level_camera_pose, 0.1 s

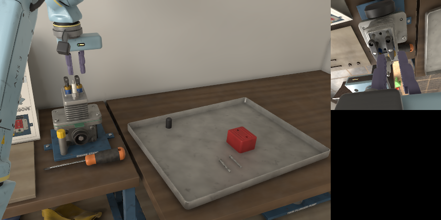R -231 293 743, 1 100 0, 93 -1 37, 18. Base. Camera 507, 1 48 88, 100 -3 0
R442573436501600500593499537018 B500500500

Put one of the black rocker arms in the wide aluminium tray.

R442574436501600500593499537018
